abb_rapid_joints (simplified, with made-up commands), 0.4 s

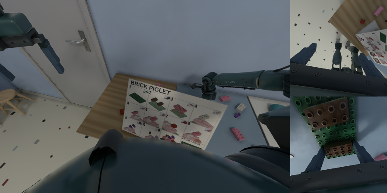R joints 73 63 -111 76 -98 66 -28, 400 -499 785, -17 -19 -97, 72 -69 1, 72. L joints 124 47 -100 106 116 -98 59, 407 199 1186, 0 0 -100, 0 -100 0, 110. Torso joints 443. Base. Head -15 50. Camera 104 -20 1367, 62 -17 -77, -26 -97 0
T_ROB_R: MoveAbsJ [73.3,63.0,-111.3,75.7,-97.8,65.8,-27.9], v10, fine, tool0;
T_ROB_R: g_MoveTo 72.4;
T_ROB_L: MoveAbsJ [124.3,47.1,-100.3,106.0,116.5,-98.2,58.7], v10, fine, tool0;
T_ROB_L: g_MoveTo 110.0;
Set_torso [443.4];
Set_base [0.0,0.0,0.0];
Set_head [-15.1,50.0];

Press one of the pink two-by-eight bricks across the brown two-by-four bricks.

T_ROB_R: MoveAbsJ [77.6,65.2,-108.8,81.3,-98.6,69.5,-19.1], v150, fine, tool0;
T_ROB_L: MoveAbsJ [124.2,47.1,-100.3,106.0,116.4,-98.1,58.7], v10, fine, tool0;
Set_head [-15.0,49.9];
